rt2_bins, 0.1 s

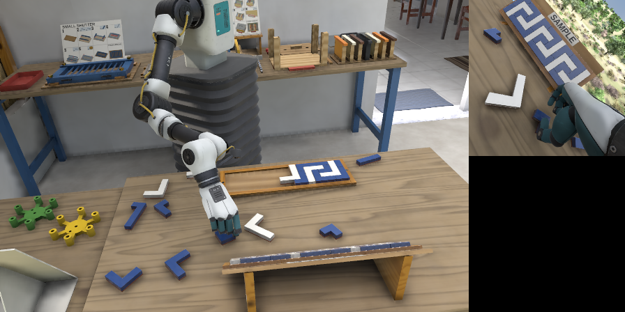R 457 -549 856, 0 0 -100, 90 -43 0, 16, tips 17 25 106, 17 69 107, 6 44 74, -10 41 66, -21 39 60. Base. Camera 940 -1109 1536, -53 67 -52, 81 58 -8

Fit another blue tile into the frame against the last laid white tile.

0 127 127 128 128 128 128 211 128 128 128 128 128 128 128 128 128 128 128 128 128 128 128 128 128 128
